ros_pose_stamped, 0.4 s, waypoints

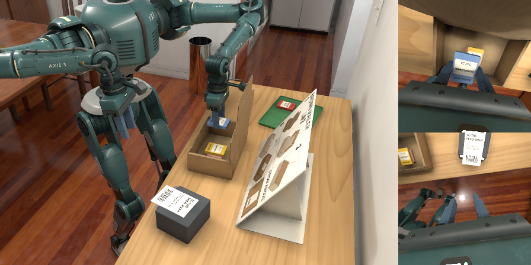R 386 -269 256, 15 8 -98, 50 -86 1, 39. L 419 89 126, 7 4 -100, 39 -92 0, 53. Base. Camera 1077 -733 831, -55 60 -59, 73 68 1
right_pose: {position: {x: 0.3864, y: -0.2695, z: 0.2563}, orientation: {x: -0.962, y: -0.260, z: -0.085, w: 0.019}}
right_gripper: {position: 0.0390}
left_pose: {position: {x: 0.4187, y: 0.0893, z: 0.1264}, orientation: {x: -0.979, y: -0.199, z: -0.039, w: 0.010}}
left_gripper: {position: 0.0526}
base: {forward: 0.0000, left: 0.0000, turn_left: 0.000}

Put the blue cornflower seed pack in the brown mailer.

right_pose: {position: {x: 0.3865, y: -0.2694, z: 0.2561}, orientation: {x: -0.962, y: -0.260, z: -0.085, w: 0.019}}
right_gripper: {position: 0.0397}
left_pose: {position: {x: 0.4353, y: 0.0606, z: 0.0596}, orientation: {x: -0.977, y: -0.209, z: -0.038, w: 0.006}}
left_gripper: {position: 0.0426}
